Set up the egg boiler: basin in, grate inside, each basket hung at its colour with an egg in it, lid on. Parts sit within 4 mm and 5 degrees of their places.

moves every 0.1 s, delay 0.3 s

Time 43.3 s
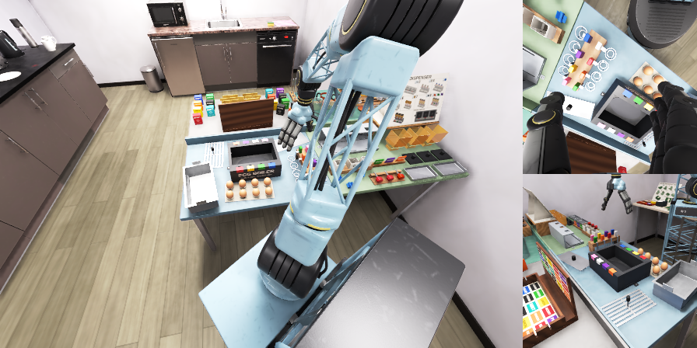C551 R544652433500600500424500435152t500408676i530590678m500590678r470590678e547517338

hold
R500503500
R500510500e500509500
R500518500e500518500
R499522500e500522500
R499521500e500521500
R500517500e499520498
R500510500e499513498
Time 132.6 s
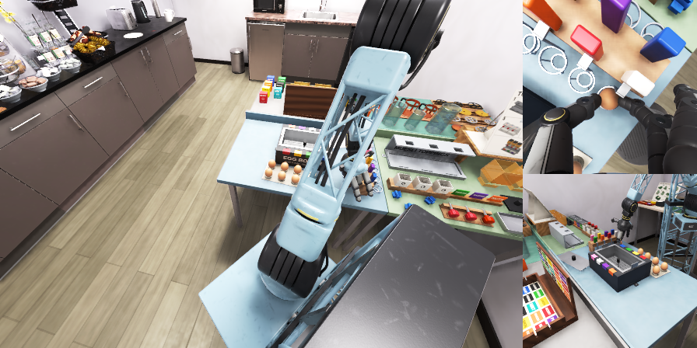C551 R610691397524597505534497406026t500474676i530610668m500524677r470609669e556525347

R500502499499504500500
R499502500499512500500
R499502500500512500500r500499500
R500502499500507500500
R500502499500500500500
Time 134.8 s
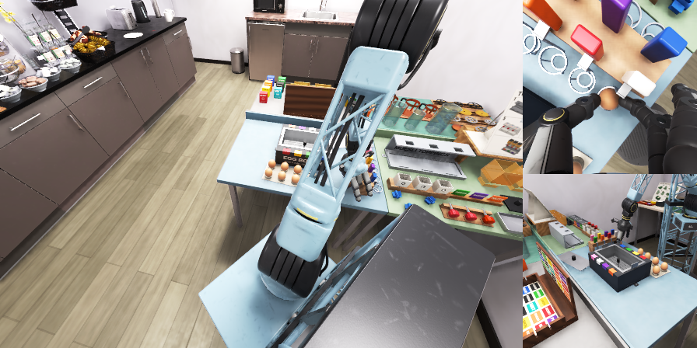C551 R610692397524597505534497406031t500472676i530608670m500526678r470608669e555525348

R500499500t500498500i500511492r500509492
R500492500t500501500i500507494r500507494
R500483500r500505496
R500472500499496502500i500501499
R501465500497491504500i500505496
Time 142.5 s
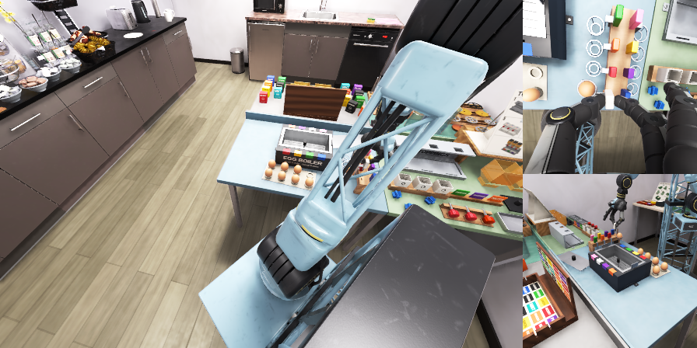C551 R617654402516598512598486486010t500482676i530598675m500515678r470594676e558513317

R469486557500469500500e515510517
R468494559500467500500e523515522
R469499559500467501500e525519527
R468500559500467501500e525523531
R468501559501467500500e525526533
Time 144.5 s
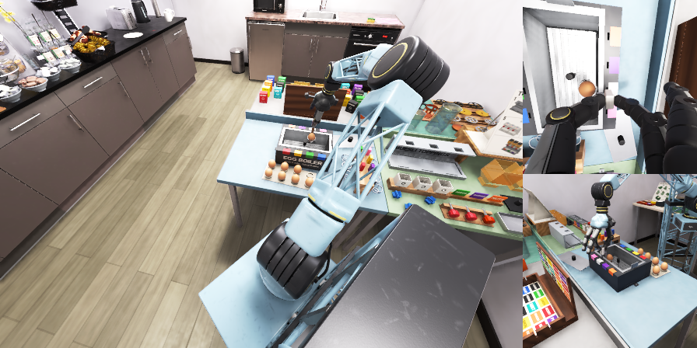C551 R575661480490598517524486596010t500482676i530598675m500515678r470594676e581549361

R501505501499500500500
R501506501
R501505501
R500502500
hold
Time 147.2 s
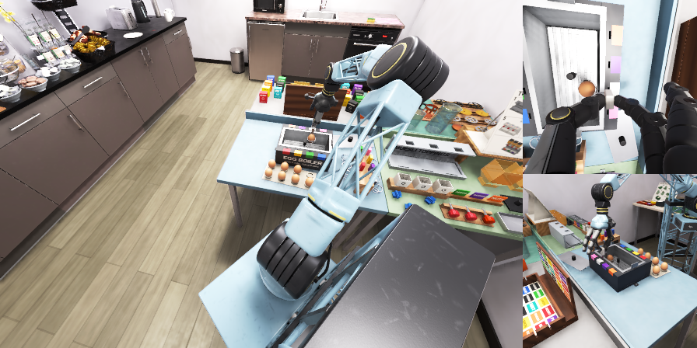C551 R575662480490598516524487596010t500482675i530598675m500515678r470594676e581549362

hold
R500502502500500501500
R501505503
R501504503
hold
hold
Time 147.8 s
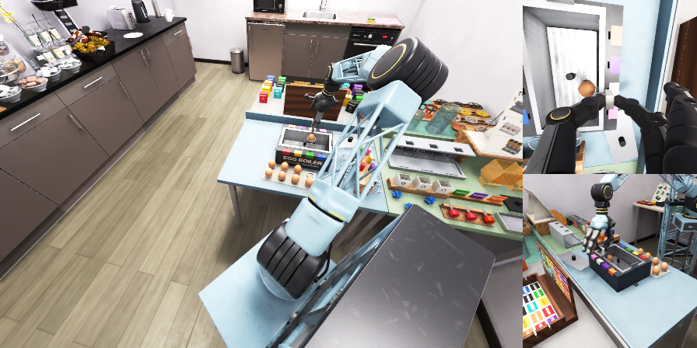C551 R575663480489598516524487596010t500482675i530598675m500515678r470594676e581551363

hold
hold
R500501499
R500503499
R500504500
R499504500
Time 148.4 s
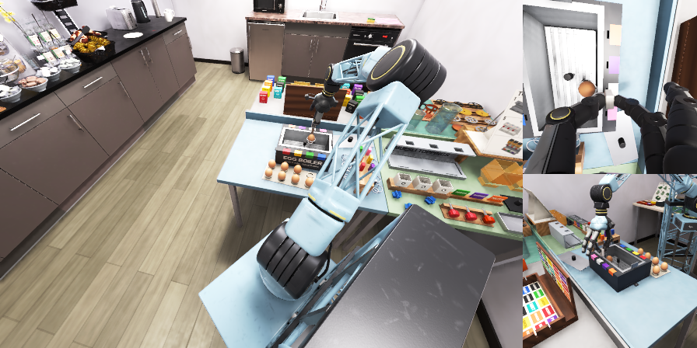C551 R575663481489598516524487596010t500482675i530598675m500515678r470594676e581551363

R500504500
R500504500
R500505500
R500505500
R500504500
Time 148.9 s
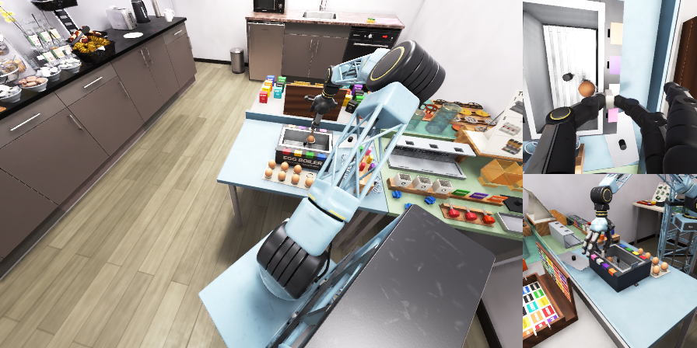C551 R575666481489598516524487596010t500482675i530598675m500515678r470594676e582552364

R500504499
R500504499
R500504500
R499503500
R499502500
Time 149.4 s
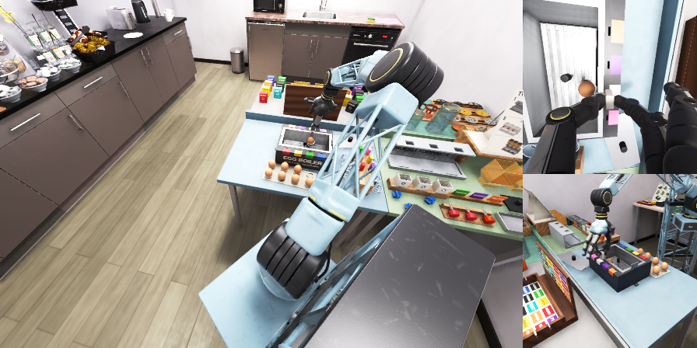C551 R575669481489598516524487596010t500482675i530598675m500515678r470594676e582553364

R500501499
R500502499
hold
R500499500
hold
R500500500
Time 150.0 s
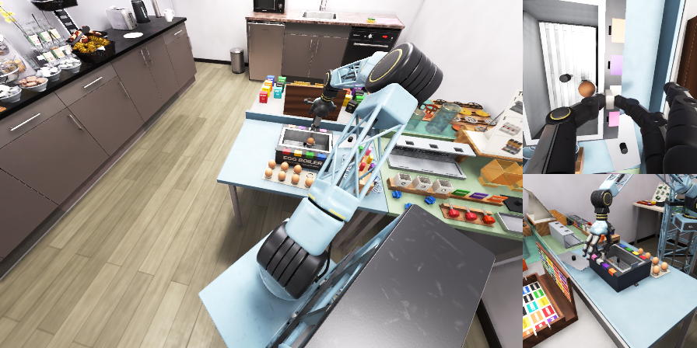C551 R575669481489598516524487596010t500482675i530598675m500515678r470594676e582553365

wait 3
Rt500506498m500490496
Rt500501500m500499500
Rt500499500m500501500
hold
Rt500499500
Rt500499500m500501500
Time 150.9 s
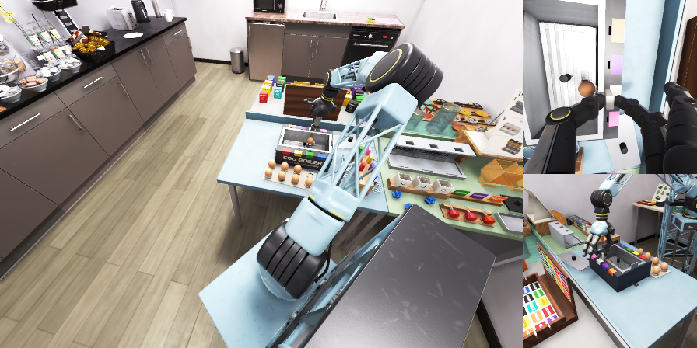C551 R575669481489598516524487596012t500481676i530598675m500516679r470594676e582553365

Rt500496500i500502499m500503500r500502499
Rm500504499
Rm500502499
Rt500499500i500512493m500502500r500513494
Rt500501500i500515490r500520489
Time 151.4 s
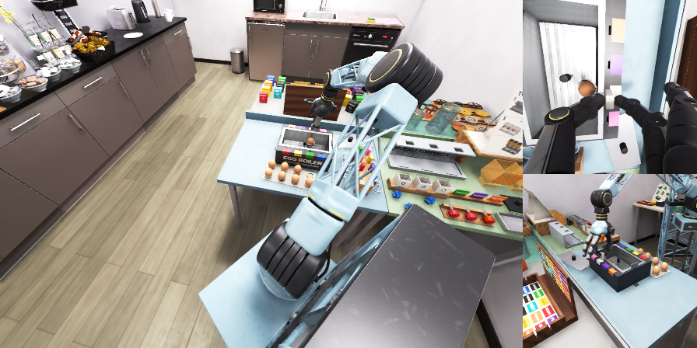C551 R575669481489598516524487596017t500478676i530599675m500518679r470595676e582553365

Rt500501500i500519487r500516490
Rr500516489
Ri500510492r500512491
Ri500505495r500509493
hold
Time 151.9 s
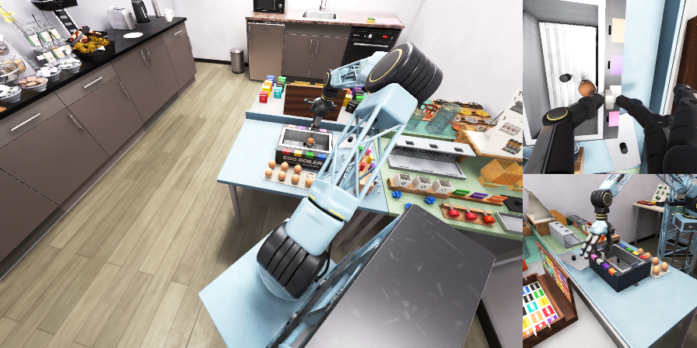C551 R575669481489598516524487596020t500477676i530619662m500521678r470615665e582553365

Rr500501499e507504498
Ri500502499r500503497e512507497
Re513508496
R500495500t500497500m500503500
R499485500t500493500m500506500
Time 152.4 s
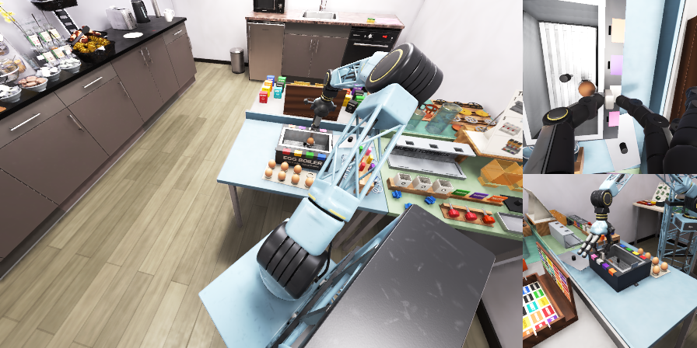C551 R575669481489598516524487596020t500477676i530624657m500521678r470622660e584555364

R497476494500505501500t500490500m500509500
R491475480500515501500t500489500m500511500
R485481466499523502500m500508500
R479489456499528503500
R478497451499530503500
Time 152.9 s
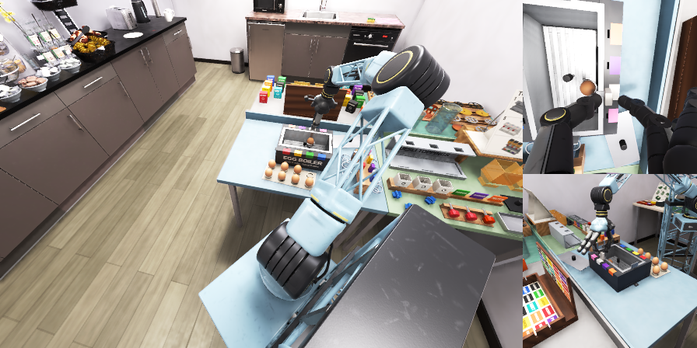C551 R573661477490598517534487593036t500469676i530625657m500529678r470622659e582548359

R477499447499531503500e465459468
R475499446500531503500e463462468
R475500446500532503500e459465468
R475500445500533503500e455468468
R476505448500533503500e457474473
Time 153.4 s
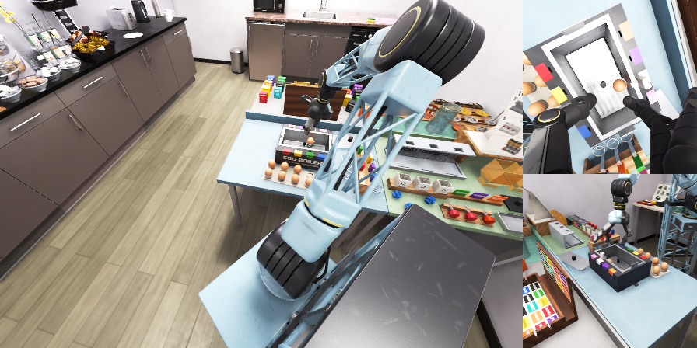C551 R563659454495598520575490565046t500465676i530625657m500533678r470622659e565525341

R479512454500532503500
R483521463500530503500
R488529476501526502500
R493534486501522501500e487505519
R496534492500519501500e493509524
